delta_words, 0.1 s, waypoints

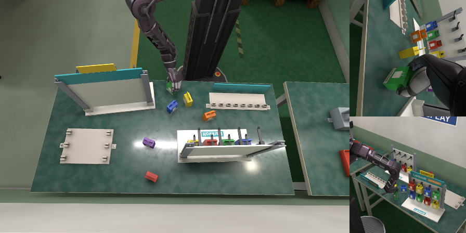R 20 864 496, -27 93 -26, 69 -1 -73, 52, tips 13 7 104, 18 71 105, 4 72 105, -10 71 102, -23 72 92. Base. Camera 920, 4 94 34, 100 -4 0

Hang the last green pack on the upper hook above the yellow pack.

R tipleft 1 close 16t500508500i500497500m500498500r500495500l500496500 B500500500
